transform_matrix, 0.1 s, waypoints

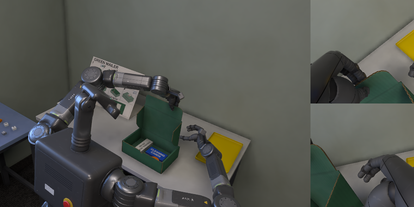R 582 -164 191, 7 91 -40, 99 0 17, 55, tips 16 9 125, 24 80 125, 7 79 126, -10 40 66, -21 39 59. L 592 -67 291, 18 0 -98, -98 1 -18, 0, tips 14 -41 123, 21 -53 124, 5 -52 125, -10 -43 56, -22 -42 51. Base. Camera -464 -601 1016, 73 45 -52, 57 -81 10
right matrix: -0.153 0.986 0.072 0.582 0.404 -0.005 0.915 -0.164 0.902 0.169 -0.398 0.191; gripper: 0.055; thumb: 0.016 0.009 0.125; index: 0.024 0.080 0.125; middle: 0.007 0.079 0.126; ring: -0.010 0.040 0.066; little: -0.021 0.039 0.059
left matrix: -0.006 -0.983 0.181 0.592 -1.000 0.005 -0.002 -0.067 0.001 -0.181 -0.983 0.291; gripper: 0.000; thumb: 0.014 -0.041 0.123; index: 0.021 -0.053 0.124; middle: 0.005 -0.052 0.125; ring: -0.010 -0.043 0.056; little: -0.022 -0.042 0.051
base: 0.000 0.000 0.000

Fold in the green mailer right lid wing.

right matrix: -0.159 0.985 0.069 0.582 0.405 0.001 0.914 -0.176 0.900 0.173 -0.399 0.193; gripper: 0.053; thumb: 0.015 0.012 0.125; middle: 0.007 0.080 0.125; little: -0.021 0.039 0.060
left matrix: -0.006 -0.985 0.172 0.593 -1.000 0.006 -0.003 -0.065 0.002 -0.172 -0.985 0.284; thumb: 0.020 -0.068 0.110; index: 0.021 -0.041 0.119; middle: 0.005 -0.036 0.116; ring: -0.011 -0.043 0.056; little: -0.021 -0.041 0.052
